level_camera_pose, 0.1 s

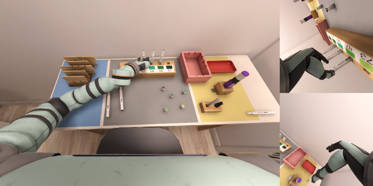R 397 32 298, 0 100 0, 0 0 100, 81, tips 13 -10 103, 18 89 104, 3 90 105. L 19 422 404, -2 33 94, -100 0 -2, 16, tips 13 -19 104, 13 -59 105, 6 -36 58. Base. Head 0 57. Camera 551, 0 90 43, 100 0 0
R599508325500600500500500600081t500500500i500500500m500500500 L505606351498533594400500498016t500500500i500500500m500500500 B500500500 E500500

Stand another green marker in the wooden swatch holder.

L505605350498533594400500498015t500499500m499499503
